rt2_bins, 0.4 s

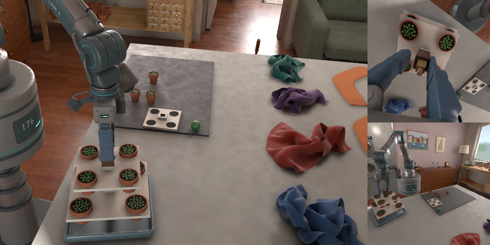R 588 -256 1055, -1 0 -100, -40 91 0, 41. Base. Camera 960 -967 1679, -21 79 -57, 96 29 5

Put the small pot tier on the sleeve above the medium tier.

0 128 147 183 128 128 123 139 128 128 128
